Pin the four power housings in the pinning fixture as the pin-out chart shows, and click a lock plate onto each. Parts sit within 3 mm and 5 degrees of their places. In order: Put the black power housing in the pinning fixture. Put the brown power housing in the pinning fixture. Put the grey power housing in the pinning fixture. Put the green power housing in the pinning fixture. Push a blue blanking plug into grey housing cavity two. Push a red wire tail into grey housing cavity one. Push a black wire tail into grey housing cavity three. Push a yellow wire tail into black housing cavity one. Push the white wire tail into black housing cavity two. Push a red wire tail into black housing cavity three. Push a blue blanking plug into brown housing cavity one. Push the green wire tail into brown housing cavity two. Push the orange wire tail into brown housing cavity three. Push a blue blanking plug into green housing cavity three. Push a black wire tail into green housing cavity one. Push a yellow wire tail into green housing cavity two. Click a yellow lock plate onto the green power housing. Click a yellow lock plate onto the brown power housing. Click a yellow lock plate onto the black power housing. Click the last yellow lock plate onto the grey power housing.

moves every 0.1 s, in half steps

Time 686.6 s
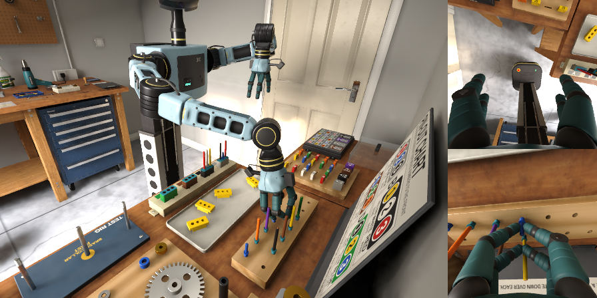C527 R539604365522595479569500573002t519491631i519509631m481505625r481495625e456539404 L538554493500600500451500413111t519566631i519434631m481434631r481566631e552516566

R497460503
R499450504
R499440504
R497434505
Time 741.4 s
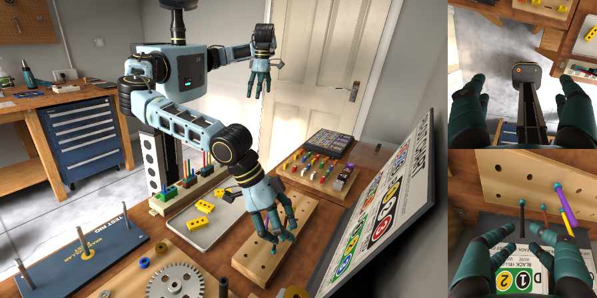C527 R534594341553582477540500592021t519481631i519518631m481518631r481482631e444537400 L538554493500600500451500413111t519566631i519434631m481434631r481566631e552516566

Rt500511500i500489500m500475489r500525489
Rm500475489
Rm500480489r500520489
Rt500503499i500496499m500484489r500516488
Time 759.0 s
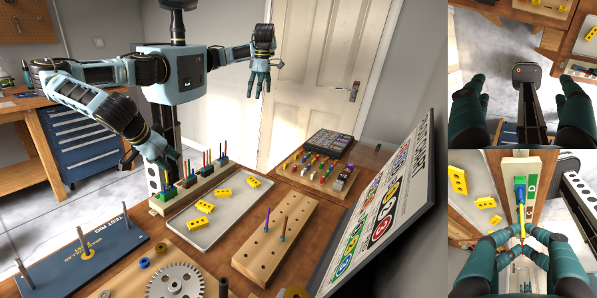C527 R462584394534582546423496563001t519492631i519509632m481505625r481495626e383529415 L538554493500600500451500413111t519566631i519434631m481434631r481566631e552516566

R500514502
R500514502
R500514502
R499514504
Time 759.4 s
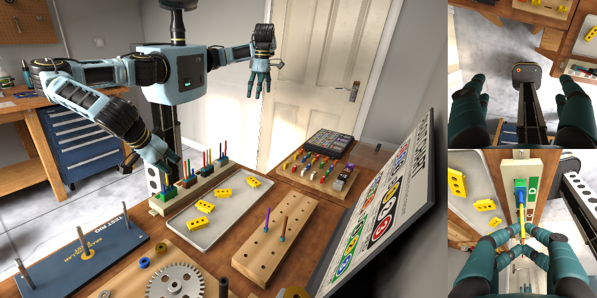C527 R462586394534582546423496563001t519492631i519509632m481505625r481495626e383529414 L538554493500600500451500413111t519566631i519434631m481434631r481566631e552516566

R499514504
R499512504
hold
hold
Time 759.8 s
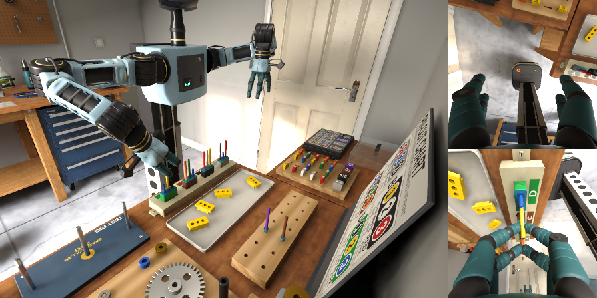C527 R462588394534582546423496563001t519492631i519509632m481505625r481495626e383529414 L538554493500600500451500413111t519566631i519434631m481434631r481566631e552516566

hold
hold
Rt500491500i500506500m500482486r500517487
Rt500483499i500512500
Rt500477497i500514499r500518487
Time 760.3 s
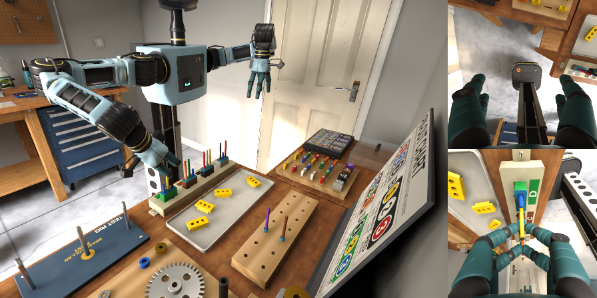C527 R462589394534582546423496563012t519485631i519513632m481505624r481494625e383529414 L538554493500600500451500413111t519566631i519434631m481434631r481566631e552516566

Rt500490499i500509500m500482487r500518487
Rt500503501i500501500r500519487
Rt500510502i500496500
Rt500509501r500519486
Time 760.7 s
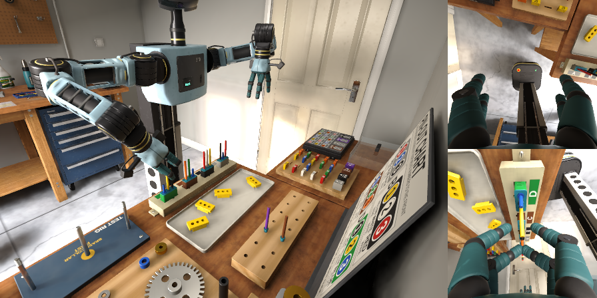C527 R462589394534582546423496563026t519478631i519520632m481505623r481495625e383529414 L538554493500600500451500413111t519566631i519434631m481434631r481566631e552516566

hold
hold
hold
R485496486
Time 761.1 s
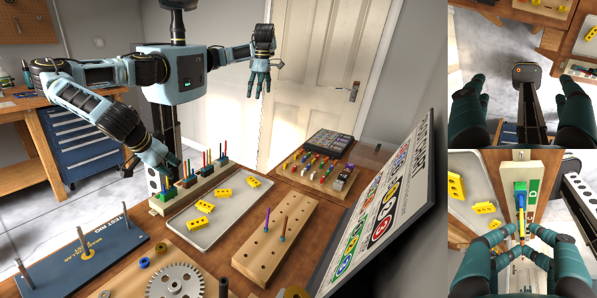C527 R462589394534582546423496563018t519483631i519517631m481505623r481495624e383529414 L538554493500600500451500413111t519566631i519434631m481434631r481566631e552516566

R474494472
R469496466
R473498474
R483504484
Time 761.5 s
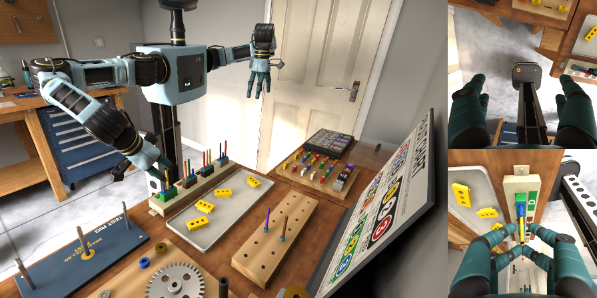C527 R458588389534582546423496563018t519483631i519517631m481505623r481495624e383529414 L538554493500600500451500413111t519566631i519434631m481434631r481566631e552516566

R491510494
R496516499
R498522502
R498522502
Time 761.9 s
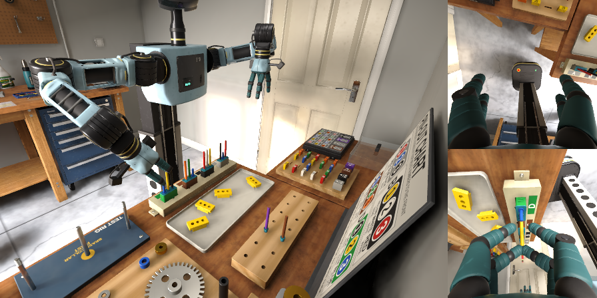C527 R458590388534582546423497563018t519483631i519517631m481505623r481495624e384529414 L538554493500600500451500413111t519566631i519434631m481434631r481566631e552516566

R498524502
R498524502
hold
hold
hold
